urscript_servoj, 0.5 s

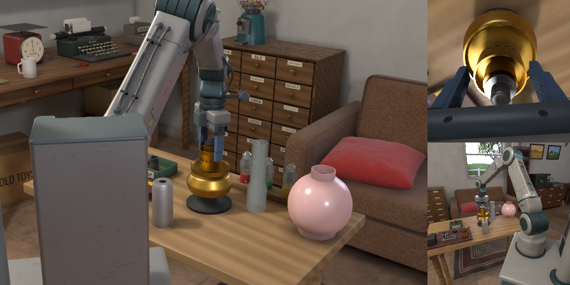R joints 51 34 24 95 -15 54 -128, 507 -296 933, 1 1 -100, -96 -28 -1, 73. Torso joints 483. Base. Camera -781 -8 1460, 91 -21 -36, -21 -98 3
servoj([0.8884, 0.5916, 0.4174, 1.6568, -0.2692, 0.9505, -2.2347])
rq_move(87)
set_torso([0.483])
set_base([0.000, 0.000, 0.0000])

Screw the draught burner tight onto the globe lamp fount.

servoj([0.9993, 0.6302, 0.5871, 1.6532, -0.3960, 0.9821, -2.8785])
rq_move(180)
set_base([0.000, 0.000, -0.0004])
